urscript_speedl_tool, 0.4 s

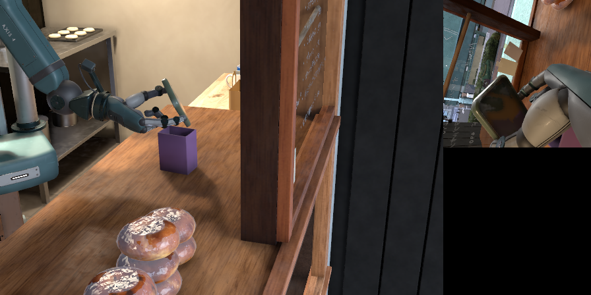R -109 389 1154, 93 -16 33, 37 51 -78, 48, tips 15 4 125, 15 89 126, 7 45 63. Camera 544, -1 39 92, 100 2 0

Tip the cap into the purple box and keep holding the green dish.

speedl(in_tool([-0.004, -0.001, -0.006, 0.06, 0.12, -0.02]), a=5)
rq_move(170)
set_thumb([0.000, 0.000, 0.000])
set_index([0.000, 0.000, 0.000])
set_middle([0.000, 0.000, 0.000])
